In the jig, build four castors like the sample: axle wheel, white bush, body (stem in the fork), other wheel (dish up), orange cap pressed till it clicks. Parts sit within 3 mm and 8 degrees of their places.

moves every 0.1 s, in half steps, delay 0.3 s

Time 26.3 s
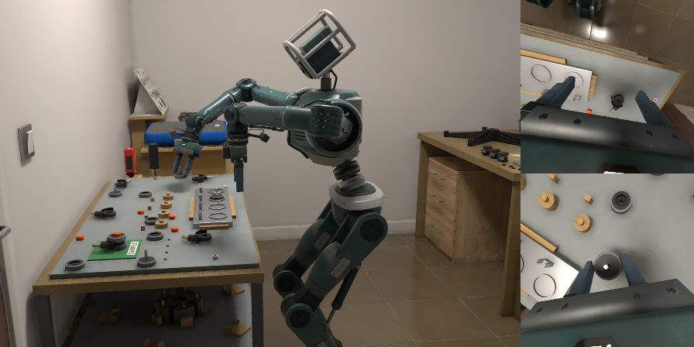C514 R421624758472590468423499564049e483547827 L481605640501600500510500401110e539550594

R584498448503500495490
R580512450503500497500
R576528455503500497500
R549544471
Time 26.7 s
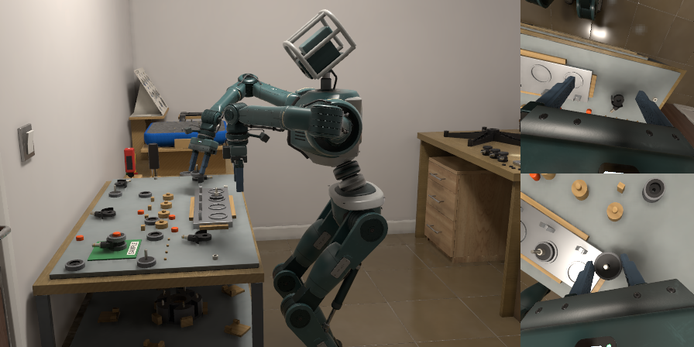C514 R439621746474592470423499564048e483543825 L481605640501600500510500401110e539550594

R523550486e482516477
R507534496
hold
hold
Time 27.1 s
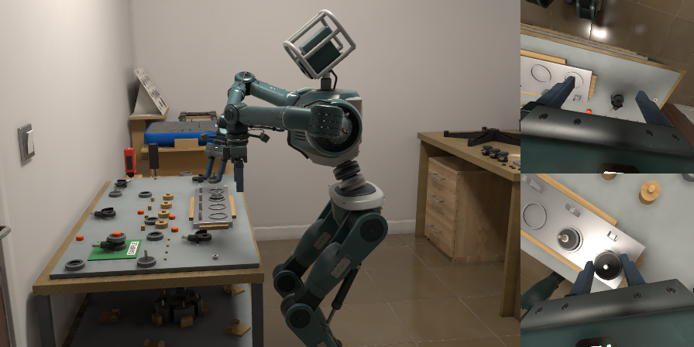C514 R452628738475593472423499564048e479543818 L481605640501600500510500401110e539550594

hold
hold
R500504500502498499500
R499508498501498497500
R499510498
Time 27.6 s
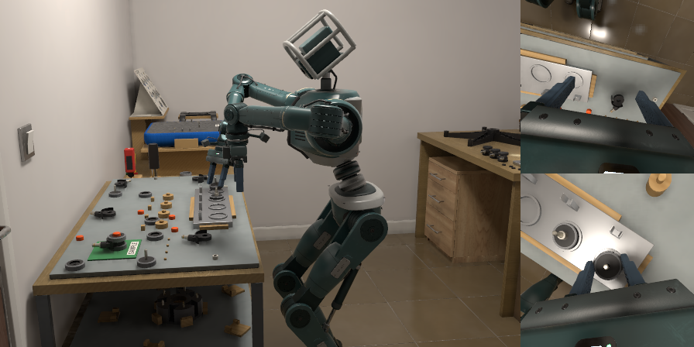C514 R452631738476593471423499564048e479544818 L481605640501600500510500401110e539550594

R500508500
R500508500
R497508499497500503500
R497508499489500510500e505528528
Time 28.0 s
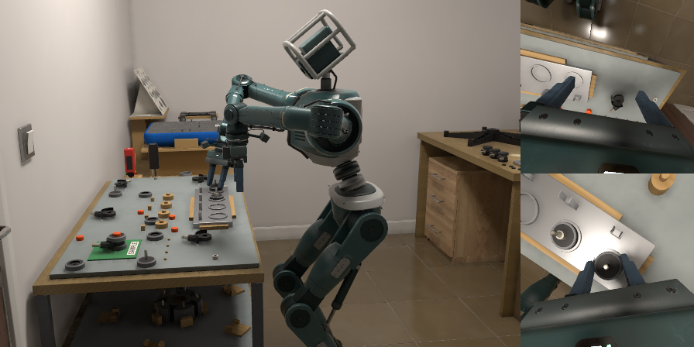C514 R452632737477593472422500563048e478545817 L481605640501600500510500401110e539550594

R501506502480500515500e515548550
R501504502485500511500
hold
hold
